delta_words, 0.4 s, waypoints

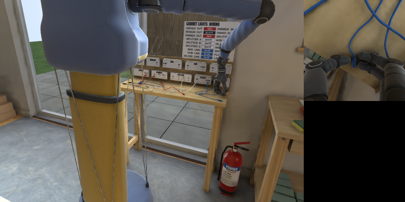R 546 523 1484, 9 100 2, -22 0 97, 19, tips 0 -21 159, 15 20 160, -15 20 160. Camera 1377, 1 37 93, 100 -1 0

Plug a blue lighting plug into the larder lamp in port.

R left 2 tipaway 0 close 14t500507500i500493500m500491500
